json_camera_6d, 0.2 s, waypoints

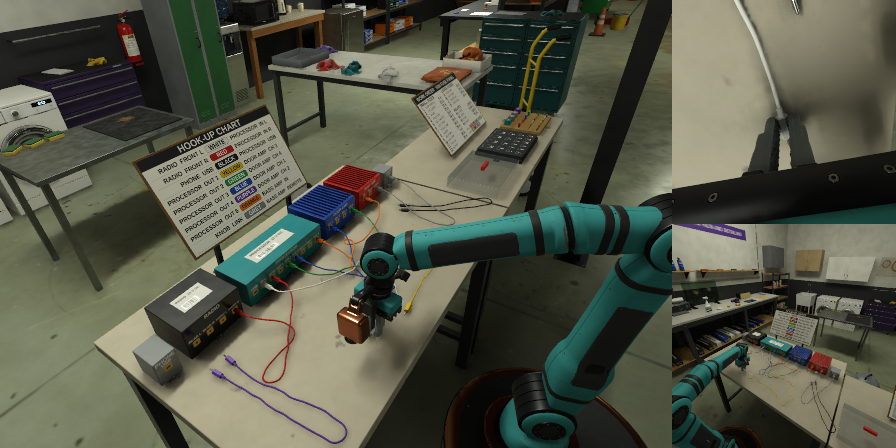R 98 264 1019, -1 86 50, 77 32 -54, 12. Base. Camera 815, -5 -82 -57
{"arm": {"position": [0.098, 0.264, 1.019], "rotation": [0.633, -0.384, 0.672, 0.774, 0.324, -0.544], "gripper": 0.012}, "base": [0.000, 0.000, 0.000]}

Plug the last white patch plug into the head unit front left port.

{"arm": {"position": [0.090, 0.256, 1.013], "rotation": [0.636, -0.383, 0.670, 0.772, 0.326, -0.546], "gripper": 0.000}, "base": [0.000, 0.000, 0.000]}
